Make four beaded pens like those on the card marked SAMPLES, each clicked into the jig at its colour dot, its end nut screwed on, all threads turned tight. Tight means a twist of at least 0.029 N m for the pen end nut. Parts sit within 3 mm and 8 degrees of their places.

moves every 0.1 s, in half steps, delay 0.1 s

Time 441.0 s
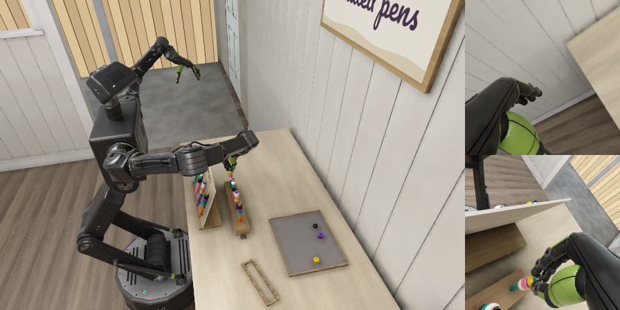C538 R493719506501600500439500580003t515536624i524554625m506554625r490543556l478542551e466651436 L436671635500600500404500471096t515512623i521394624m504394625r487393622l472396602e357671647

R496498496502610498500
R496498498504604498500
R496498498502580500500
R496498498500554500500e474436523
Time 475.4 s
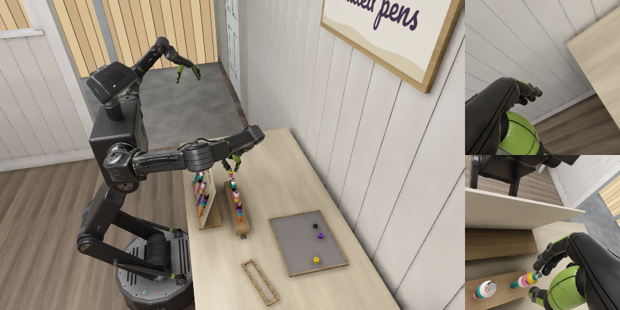C538 R494718506500600499405500530023t515528624i524565626m506566625r490540565l478539557e471655450 L437672636500600500404500471096t515512623i521394624m504394625r487393622l472396602e357671647

R496498498500392502500l500500502
R498498498500394502500
R498498498500394502500l501500501
R498498498500394502500e495486549
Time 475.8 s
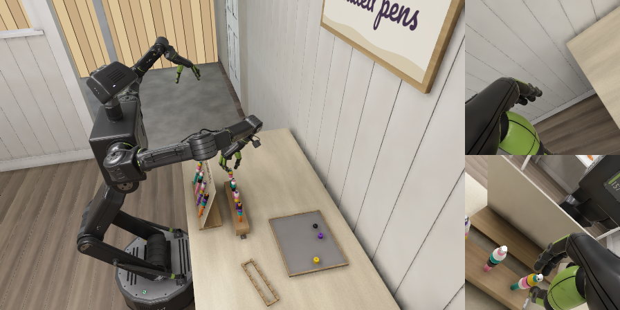C538 R494718507499600500407499463022t515528624i524565626m506565625r490540566l478539559e472656461 L436672636500600500404500471096t515512623i521394624m504394625r487393622l472396602e357671647

R498498498500394502500
R498498498500394502500
R498498498500396502500
R498496498502396502500
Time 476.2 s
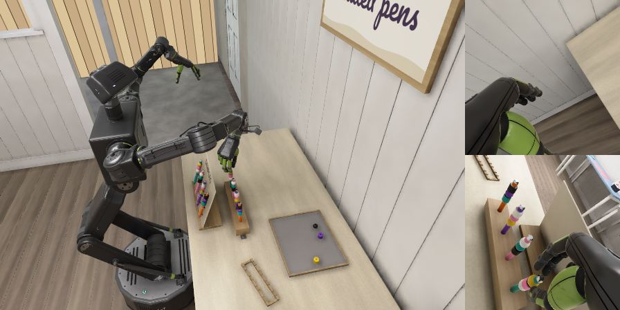C538 R494718507498600499461498408022t515528624i524565626m506565625r490540566l479539559e471653468 L436672636500600500404500471096t515512623i521394624m504394625r487393622l472396602e357671647

R498498496502396502500e490466479
R498498496502396502500
R496498496500398504500
R496498498500400504500
